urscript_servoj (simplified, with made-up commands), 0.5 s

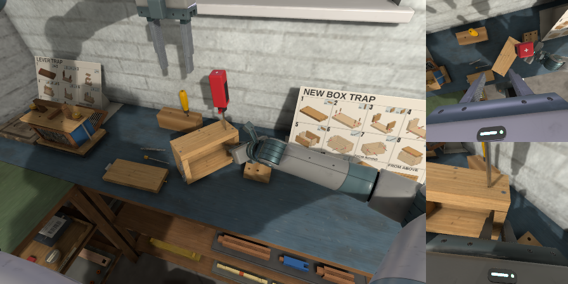R joints 72 40 -93 108 38 -33 42, 690 -37 45, 54 60 -59, 74 -67 0, 19. L joints 124 22 -103 82 -59 94 -127, 621 99 387, 1 0 -100, -8 -100 0, 68. Torso joints 712. Base. Camera 131 -166 636, 67 24 -70, 30 -95 -4
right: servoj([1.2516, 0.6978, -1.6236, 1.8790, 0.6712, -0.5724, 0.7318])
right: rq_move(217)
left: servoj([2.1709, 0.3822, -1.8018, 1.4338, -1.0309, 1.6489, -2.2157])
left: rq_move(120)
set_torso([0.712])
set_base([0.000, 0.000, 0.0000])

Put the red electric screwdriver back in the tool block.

right: servoj([1.2432, 0.6962, -1.6221, 1.8770, 0.6640, -0.5739, 0.7334])
right: rq_move(255)
left: servoj([2.1697, 0.3809, -1.8022, 1.4297, -1.0314, 1.6498, -2.2182])
set_base([0.000, 0.000, 0.0004])
